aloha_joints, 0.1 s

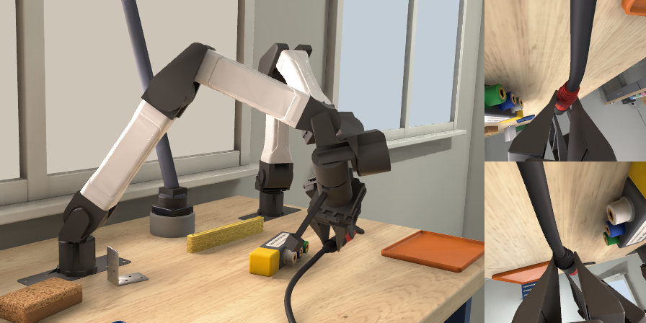R joints 32 34 79 54 51 -59, 401 2 55, -18 63 -75, -98 -14 12, 24. L joints 31 0 132 5 72 -53, 387 80 54, 40 -60 -69, 90 13 42, 21. Camera 893 -917 352, -60 79 -15, 79 61 3
[0.546, -0.001, 2.296, 0.088, 1.265, -0.924, 0.28, 0.553, 0.596, 1.374, 0.937, 0.886, -1.033, 0.31]

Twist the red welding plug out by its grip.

[0.484, 0.089, 2.125, 0.317, 1.130, -0.889, 0.14, 0.554, 0.596, 1.374, 0.938, 0.887, -1.035, 0.18]
